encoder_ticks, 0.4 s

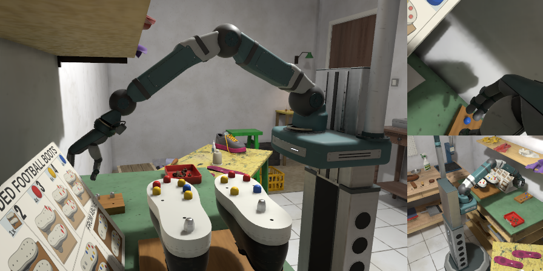R joints -1 52 74 17 0, 770 33 134, -1 0 -100, 100 2 -1, 23, tips 15 28 124, 24 66 125, 7 65 125. Torso joints 713. Base. Camera 638 882 409, -24 -95 -19, -97 24 1
2032,2644,2891,2242,2051,23,15,28,124,24,66,125,7,65,125,713,0,0,2048

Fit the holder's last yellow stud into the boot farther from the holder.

2091,2800,2661,2309,2047,23,15,28,124,24,65,126,7,65,125,713,0,0,2048
